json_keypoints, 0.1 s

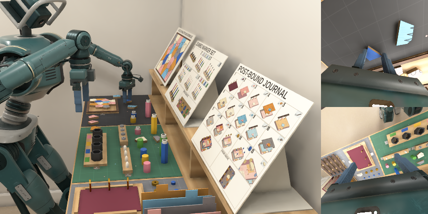R 311 -332 290, 1 0 -100, 0 100 0, 110. L 389 564 25, -1 0 -100, -46 -89 0, 42. Base. Camera 550 -1457 652, 2 95 -31, 100 -1 2
{"right": {"points": [309.5, -331.1, 409.6, 310.8, -396.6, 289.8, 310.9, -266.6, 289.3]}, "left": {"points": [389.5, 563.3, 144.8, 374.4, 535.9, 24.8, 403.0, 591.2, 24.8]}, "base": [0.0, 0.0, 0.000]}

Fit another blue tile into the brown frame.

{"right": {"points": [309.2, -331.0, 409.8, 310.5, -396.5, 290.0, 310.6, -266.5, 289.5]}, "left": {"points": [389.6, 563.3, 156.8, 375.8, 538.6, 36.9, 401.6, 588.5, 36.8]}, "base": [0.0, 0.1, 0.000]}
